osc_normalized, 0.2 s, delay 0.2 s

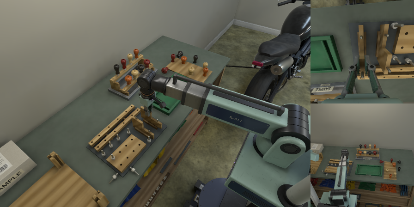R 619 91 959, 0 0 -100, 2 100 0, 11. Base. Camera 210 593 1732, 40 -55 -74, -81 -58 -1

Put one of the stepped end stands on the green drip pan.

[0.026, -0.287, 0.026, 0.000, 0.000, 0.000, 1.00, 0.000, 0.000, 0.000]
